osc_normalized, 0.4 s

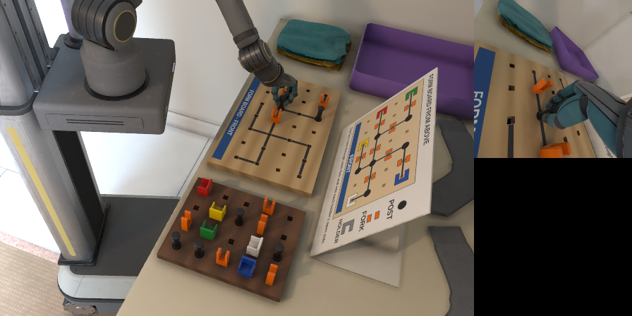R 473 114 810, 2 1 -100, 90 43 2, 8, tips 12 29 105, 18 51 105, 3 48 106. Base. Camera 304 -762 1573, 4 65 -76, 100 0 6

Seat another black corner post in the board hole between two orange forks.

[-0.001, -0.002, -0.003, 0.000, 0.000, 0.000, 0.34, -0.001, -0.060, 0.001, 0.001, 0.060, 0.000, 0.000, 0.068, 0.000, 0.000, 0.000, 0.000]
